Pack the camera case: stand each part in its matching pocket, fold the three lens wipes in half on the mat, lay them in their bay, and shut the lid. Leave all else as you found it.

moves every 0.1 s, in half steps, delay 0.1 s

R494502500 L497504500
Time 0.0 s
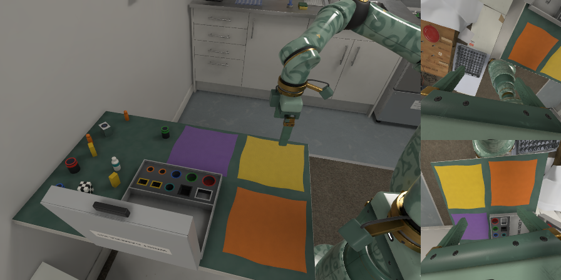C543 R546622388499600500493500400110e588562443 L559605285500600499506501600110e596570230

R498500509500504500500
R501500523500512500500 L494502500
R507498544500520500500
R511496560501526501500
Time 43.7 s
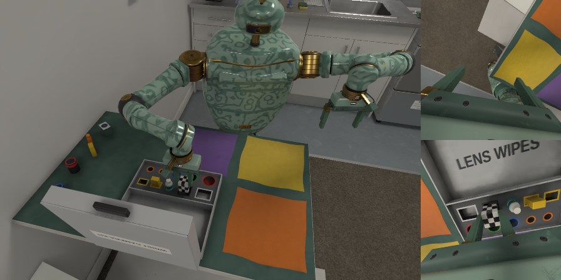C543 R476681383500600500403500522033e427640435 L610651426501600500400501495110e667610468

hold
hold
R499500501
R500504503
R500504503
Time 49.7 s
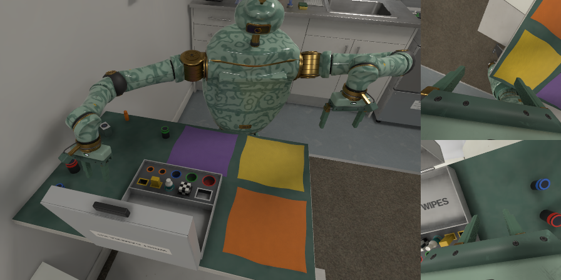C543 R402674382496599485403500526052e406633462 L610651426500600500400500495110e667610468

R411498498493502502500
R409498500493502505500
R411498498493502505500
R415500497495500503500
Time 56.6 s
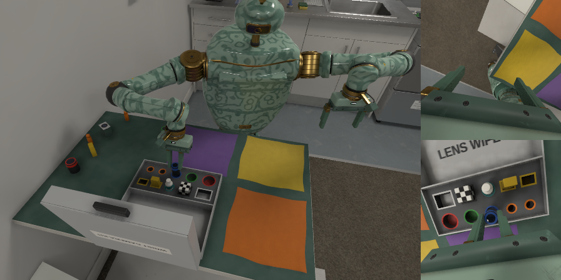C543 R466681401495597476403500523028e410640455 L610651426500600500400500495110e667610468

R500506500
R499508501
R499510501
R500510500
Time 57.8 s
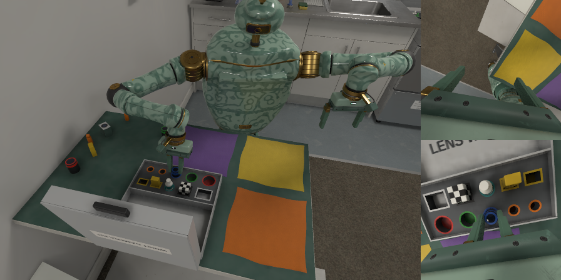C543 R466687401495597476403500523028e410642456 L610651426500600500400501495110e667610468

hold
R500502503500500500510
R500502503500500500508
hold
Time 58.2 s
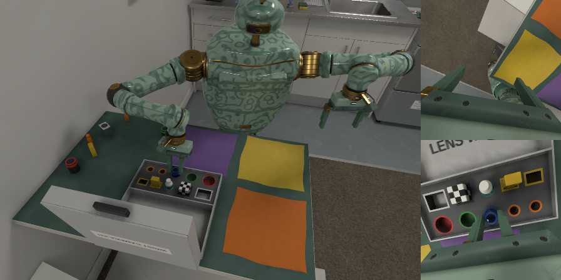C543 R466688401495597476403500523038e410642456 L610651426500600500400500495110e667610468

R500498500
R500498500
hold
hold
R500480500
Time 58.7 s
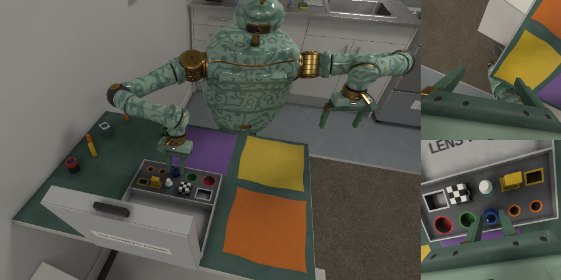C543 R466688401495597476403500523036e410642456 L610651426500600500400501495110e667610468

R499460501
R496440502
R493434502
R496456502
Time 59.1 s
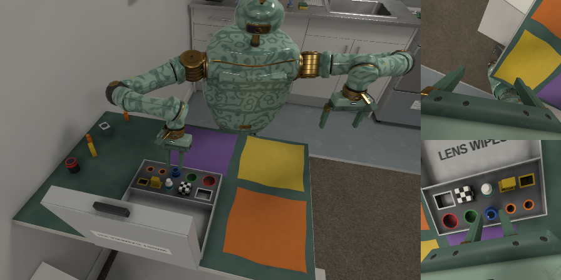C543 R465678401495597476403500523036e410639456 L610651426501600500400501495110e667610468

hold
hold
R500500500500498500500
hold
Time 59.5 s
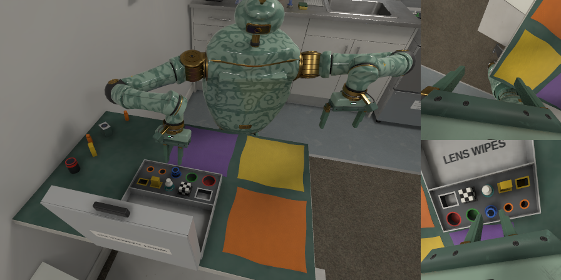C543 R465675401495597476403500523036e410637455 L610651426501600500400501495110e667610468

hold
R473496503503488503526
R447492506507474504500
R434492508509468505500
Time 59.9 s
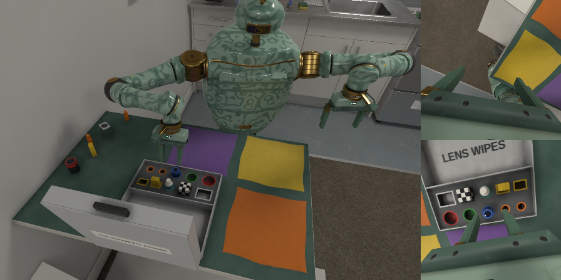C543 R461674401495597477401499516062e409637457 L610651426500600500400500495110e667610468

R430496507507468507500
R430500507509468505500
R430500507507470504500
R431500508506470505500
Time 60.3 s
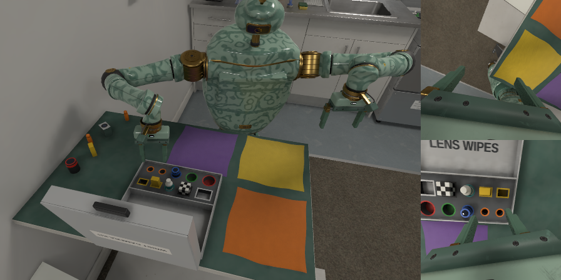C543 R446674403496598483401495491062e404633467 L610651426500600500400500495110e667610468

R431498508507468507500
R431498508509468505500
R430500507509468505500
R428500509507470507500
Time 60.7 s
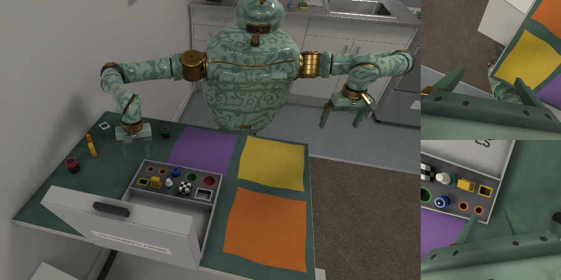C543 R430674404496599488406493468062e402631475 L610651426500600500400500495110e667610468

R428498509507470507500
R430498507509468505500
R430500507509468505500
R430500507507468507500
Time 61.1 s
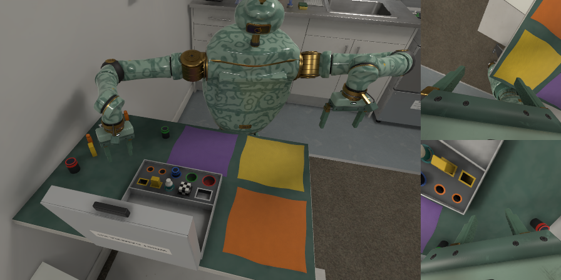C543 R415674406495600493417492446062e401630479 L610651426500600500400500495110e667610468

R430498507507468507500
R430498507507470507500
R430500507507470507500
R430500507507468507500
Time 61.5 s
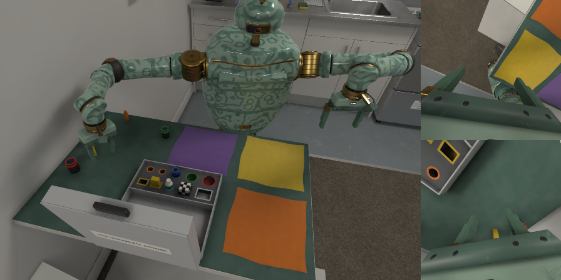C543 R399674407492600497432492427062e400629481 L610651426500600500400500495110e667610468

R430498507507468507500
R428498506509468505500
R428498506509468505500
R428498506507468507500
